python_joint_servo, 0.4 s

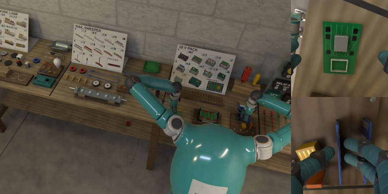R joints 92 75 -69 120 -87 85 -114, 428 -221 51, 0 0 -100, 100 0 0, 12, tips 0 -15 145, 12 14 147, -12 14 147. L joints 127 91 -113 137 -83 68 81, 347 263 59, 0 -1 -100, 96 28 0, 110, tips 0 64 146, 12 -64 148, -12 -63 147. Torso joints 438. Base. Camera -785 262 1485, 64 11 -76, 23 -97 6
right.servo_j([1.599, 1.310, -1.206, 2.087, -1.525, 1.491, -1.998])
right.gripper.move(0.012)
right.move_thumb(0.000, -0.015, 0.145)
right.move_index(0.012, 0.014, 0.147)
right.move_middle(-0.012, 0.014, 0.147)
left.servo_j([2.210, 1.592, -1.971, 2.383, -1.448, 1.178, 1.421])
left.gripper.move(0.110)
left.move_thumb(0.000, 0.064, 0.146)
left.move_index(0.012, -0.064, 0.148)
left.move_middle(-0.012, -0.063, 0.147)
torso.move(0.438)
base.move(0.000, 0.000, 0.000)

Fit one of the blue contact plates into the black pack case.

right.gripper.move(0.000)
right.move_thumb(0.000, -0.007, 0.145)
right.move_index(0.012, 0.005, 0.147)
right.move_middle(-0.012, 0.005, 0.147)
left.gripper.move(0.104)
left.move_thumb(0.000, 0.061, 0.146)
left.move_index(0.012, -0.060, 0.147)
left.move_middle(-0.012, -0.060, 0.147)
